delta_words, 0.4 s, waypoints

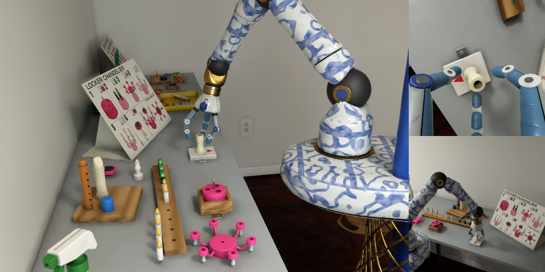R -34 552 1393, -28 95 -16, -73 -10 68, 59, tips 0 -37 147, 32 19 146, -32 18 147. Camera 623, -1 37 93, 100 3 0

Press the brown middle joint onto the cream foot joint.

R left 16 up 60 near 20 tipaway 1 ccw 1 tipleft 1 open 1t500500500i501500500m499500500
